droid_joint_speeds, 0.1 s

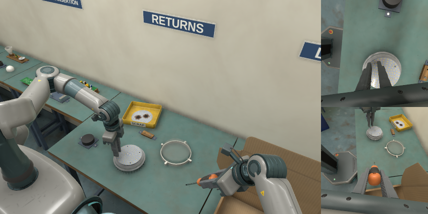R joints 99 89 -80 126 -58 77 -36, 421 -349 272, 15 55 -82, 97 -26 0, 32. L joints 93 34 -101 126 -94 81 -159, 467 120 77, 0 0 -100, 94 33 0, 19. Torso joints 664. Base. Camera -49 -470 968, 65 42 -63, 54 -84 -1

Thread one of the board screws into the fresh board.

[0.00, 0.00, 0.00, 0.00, 0.00, 0.00, 0.00, 1.00, -0.01, -0.01, 0.03, -0.11, 0.02, 0.02, 0.47, 0.86, 0.000, 0.000, 0.000, 0.00]
